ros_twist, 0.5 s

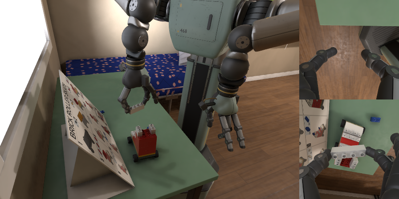R 523 -1 190, -4 0 -100, -98 17 4, 57, tips 0 -39 145, 23 78 145, 0 35 146, -23 78 145. L 379 252 130, -1 0 -100, -56 -83 0, 44, tips 0 32 145, 23 -103 129, 0 -30 147, -23 -103 129. Base. Camera 927 355 530, -70 -51 -50, -62 79 5

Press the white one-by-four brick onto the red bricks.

right_twist: {linear: {x: 0.058, y: 0.152, z: -0.018}, angular: {x: 0.01, y: 0.01, z: -0.67}}
right_gripper: {position: 0.042}
right_thumb: {thumb_x: 0.000, thumb_y: 0.006, thumb_z: -0.003}
right_index: {index_x: 0.000, index_y: 0.000, index_z: 0.000}
right_middle: {middle_x: 0.000, middle_y: -0.008, middle_z: -0.004}
right_ring: {ring_x: 0.000, ring_y: 0.000, ring_z: 0.000}
left_twist: {linear: {x: 0.000, y: 0.000, z: 0.000}, angular: {x: 0.00, y: 0.00, z: 0.00}}
left_gripper: {position: 0.044}
left_thumb: {thumb_x: 0.000, thumb_y: 0.000, thumb_z: 0.000}
left_index: {index_x: 0.000, index_y: 0.000, index_z: 0.000}
left_middle: {middle_x: 0.000, middle_y: 0.000, middle_z: 0.000}
left_ring: {ring_x: 0.000, ring_y: 0.000, ring_z: 0.000}
cmd_vel: {linear: {x: 0.000, y: 0.000}, angular: {z: 0.000}}
